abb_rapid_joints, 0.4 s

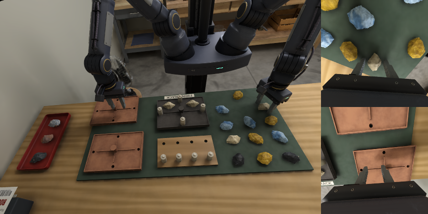R joints 30 27 -3 99 -22 46 -18, 406 -444 81, 0 0 -100, 0 -100 0, 39. L joints 0 40 -2 113 -38 32 -36, 420 199 22, 0 0 -100, -93 -37 0, 54. Torso joints 534. Base. Camera 875 -195 615, -64 -8 -77, 0 99 -11
T_ROB_R: MoveAbsJ [29.9,26.5,-2.6,99.0,-22.2,45.6,-18.0], vmax, fine, tool0;
T_ROB_R: g_MoveTo 39.4;
T_ROB_L: MoveAbsJ [-0.4,39.9,-1.5,113.1,-37.6,32.4,-36.0], vmax, fine, tool0;
T_ROB_L: g_MoveTo 54.1;
Set_torso [533.8];
Set_base [0.0,0.0,0.0];

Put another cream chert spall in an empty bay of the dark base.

T_ROB_L: MoveAbsJ [-0.4,39.9,-1.4,112.8,-37.4,32.8,-36.2], vmax, fine, tool0;
T_ROB_L: g_MoveTo 0.8;
Set_base [-0.2,0.2,0.0];
